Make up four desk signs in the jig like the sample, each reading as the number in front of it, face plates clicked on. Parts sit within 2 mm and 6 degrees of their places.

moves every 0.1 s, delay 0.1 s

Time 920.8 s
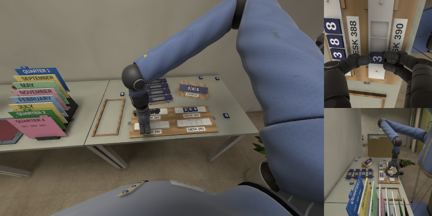C550 R477643337500600508507508401029t500472659i515524660m485524660e567512369 E501550

hold
R499499499
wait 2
Rt500503499i500498500m500497499
R499498499t500499500i500499500m500499500
R499497499t500498500i500502500m500502500
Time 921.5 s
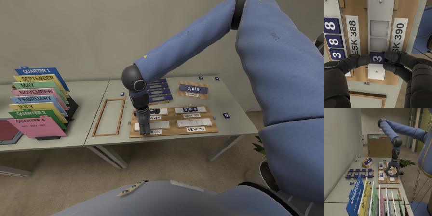C550 R477644337500600508507508401029t500472659i515524660m485524660e567513369 E501550

R499495499t500497500i500503500m500503500
R499492500t500494500i500508500m500508500
R497488502t500494500i500509500m500509500
R490486512499500500500e502490497
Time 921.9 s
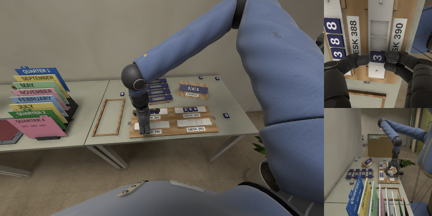C550 R477642338500600508507508401038t500467659i515529660m485528661e567511368 E501550

R482486523499499500500
R474488533499499500500
R469490539499499500500
R466492543499499500500
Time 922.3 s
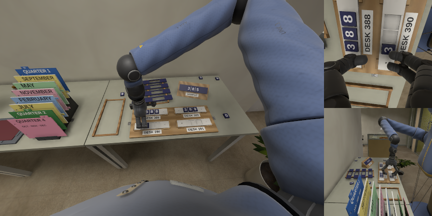C550 R469637348500600506508506401047t500464659i515534660m485534661e564508368 E501550

R466494543499499500500e480502501
R466496544499499500500e476501500
R466497544500499500500
R466499544500499500500
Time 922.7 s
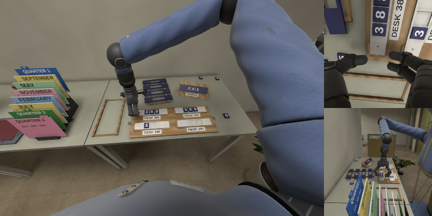C550 R456635367500600503509503400047t500464659i515534660m485534661e554508368 E501550

R466500543500498500500
R466502544
R466503544500499501500
R466505544
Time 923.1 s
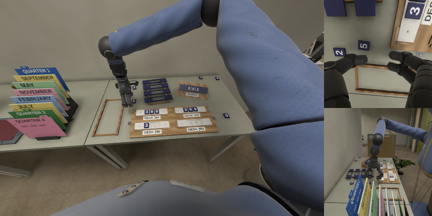C550 R444635383501600502511502401047t500464659i515534660m485534661e544511368 E501550

R466507543500499500500e458513496
R469510540e456513494
R471511536501499500500
R476512530501499500500
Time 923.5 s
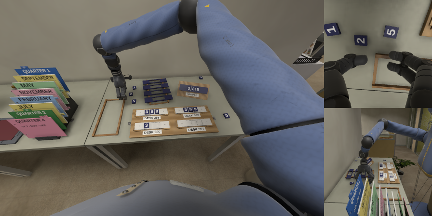C550 R429639403501600500512500401047t500464659i515534660m485534661e523517365 E501550

R482512523
R489510515501499501500
R493508508
hold
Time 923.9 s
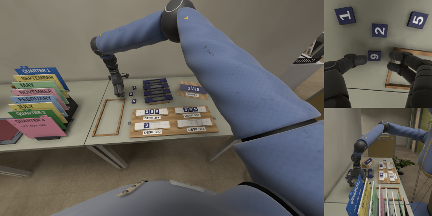C550 R422643411500600499514499401047t500464659i515534660m485534661e515522364 E501550

R499500500
hold
R500499499500500500500
hold
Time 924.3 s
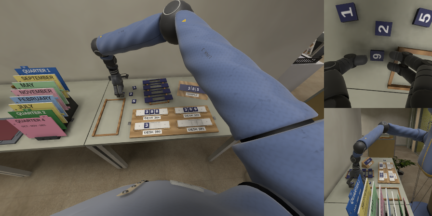C550 R421644412500600500514500401047t500464659i515534660m485534661e514523364 E501550

hold
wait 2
R501498499
R502498499
hold
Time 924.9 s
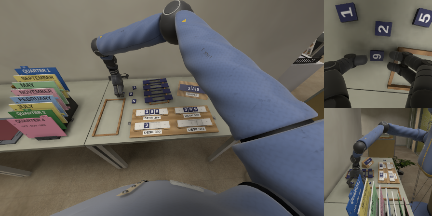C550 R421644412500600500514500401047t500464659i515534660m485534661e514523364 E501550

hold
R500499499
hold
R500503499t500504500i500495500m500494500
R498510500500501500500
R498512500i500495500m500494500
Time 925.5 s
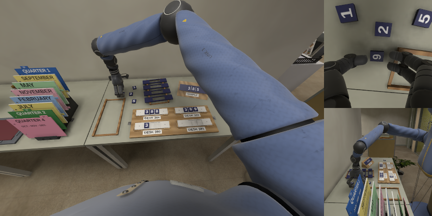C550 R422645412500600500514500401042t500466659i515532660m485531661e514524364 E501550

Rt500506500i500495500m500494500
R500501499i500495500m500494500
Ri500495500m500494500
Rt500498500i500495500m500499500
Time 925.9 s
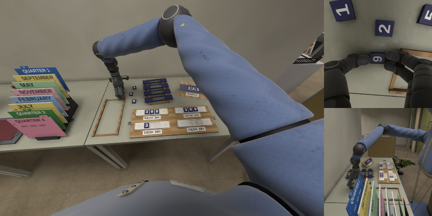C550 R421648413500600499513499401031t500472659i515526660m485524661e513526364 E501550

R500499499i500495500m500500499
Rt500501499i500500499m500498499
Rt500504498i500500499m500497498
R500496499
